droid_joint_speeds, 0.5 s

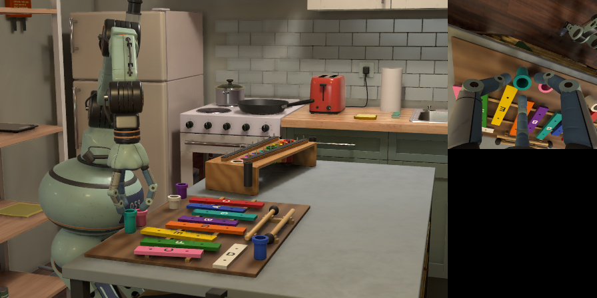R joints 58 42 70 8 63 -141, 314 -522 74, 0 0 -100, 18 98 0, 45, tips 0 -30 146, 27 15 146, -26 15 146. Torso joints 265. Base. Camera 1011 -1837 483, -33 93 -19, 94 33 -1

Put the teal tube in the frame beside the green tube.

[0.00, 0.02, 0.02, 0.00, -0.04, 0.01, 0.70, 0.000, 0.008, 0.000, -0.008, -0.004, 0.000, 0.006, -0.006, 0.000, 0.000, 0.000, 0.000, 0.000]
